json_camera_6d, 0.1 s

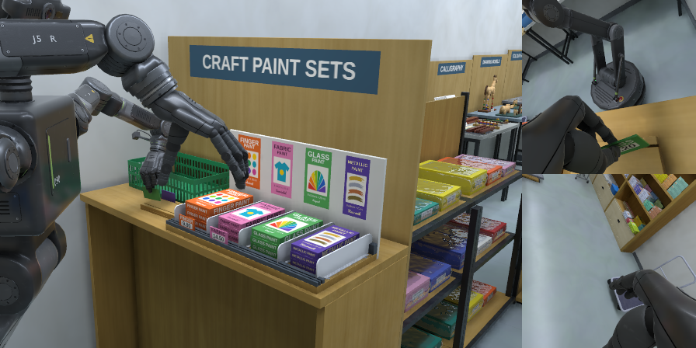R -92 7 764, -2 96 26, 100 0 8, 96, tips 15 -12 123, 21 106 124, 4 106 125, -13 107 122, -28 104 102. L -396 54 1794, 3 92 39, 28 -39 88, 0, tips 15 -38 124, 17 -51 125, 6 -44 66, -10 -40 58, -21 -40 53. Base. Camera 613, 2 -97 -26
{"right": {"position": [-0.092, 0.007, 0.764], "rotation": [-0.074, -0.262, 0.962, 0.997, -0.004, 0.076], "gripper": 0.096, "thumb": [0.015, -0.012, 0.123], "index": [0.021, 0.106, 0.124], "middle": [0.004, 0.106, 0.125], "ring": [-0.013, 0.107, 0.122], "little": [-0.028, 0.104, 0.102]}, "left": {"position": [-0.396, 0.054, 1.794], "rotation": [-0.960, -0.086, 0.268, 0.280, -0.386, 0.879], "gripper": 0.000, "thumb": [0.015, -0.038, 0.124], "index": [0.017, -0.051, 0.125], "middle": [0.006, -0.044, 0.066], "ring": [-0.010, -0.040, 0.058], "little": [-0.021, -0.040, 0.053]}, "base": [0.000, 0.000, 0.000]}

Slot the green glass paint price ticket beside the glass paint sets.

{"right": {"position": [-0.092, 0.006, 0.764], "rotation": [-0.074, -0.264, 0.962, 0.997, -0.003, 0.076], "gripper": 0.096, "thumb": [0.015, -0.012, 0.123], "index": [0.021, 0.106, 0.124], "middle": [0.004, 0.106, 0.125], "ring": [-0.013, 0.107, 0.122], "little": [-0.028, 0.104, 0.102]}, "left": {"position": [-0.396, 0.054, 1.794], "rotation": [-0.960, -0.086, 0.268, 0.280, -0.386, 0.879], "gripper": 0.000, "thumb": [0.017, -0.049, 0.120], "index": [0.018, -0.041, 0.121], "middle": [0.006, -0.044, 0.064], "ring": [-0.010, -0.041, 0.057], "little": [-0.021, -0.041, 0.052]}, "base": [0.000, 0.000, 0.000]}
